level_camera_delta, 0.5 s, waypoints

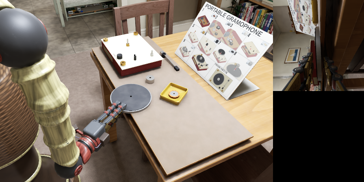R -66 621 612, 51 2 86, -1 100 -2, 26. Base. Camera 658, 0 65 76, 100 0 0

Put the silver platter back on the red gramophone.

R501500503501500500474 B500500500
